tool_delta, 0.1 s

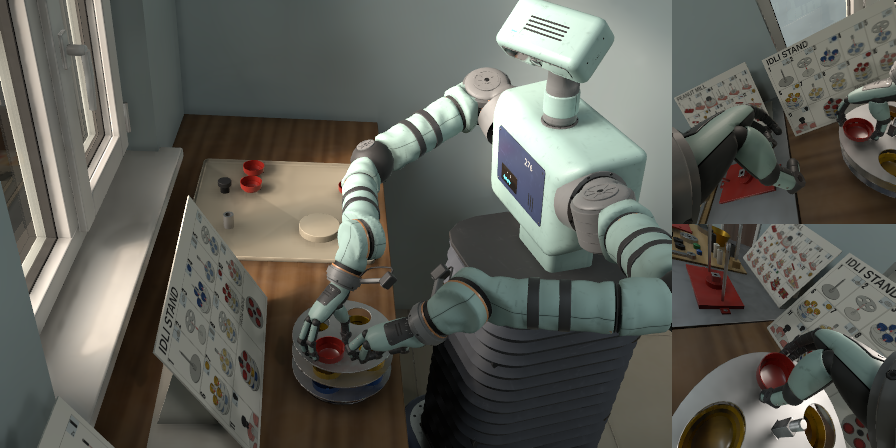R 34 951 953, 15 96 -22, -84 1 -54, 52, tips 13 7 104, 18 72 105, 3 71 105. L 101 837 825, -11 94 33, 96 2 27, 26, tips 13 -13 91, 13 -66 92, 6 -37 63. Base. Camera 1070, 3 58 81, 100 -5 0

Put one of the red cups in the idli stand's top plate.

R499500500500500500503t500498500i500502500m500502500 L500500500500500500499t500500500i500500500m500500500 B500500500
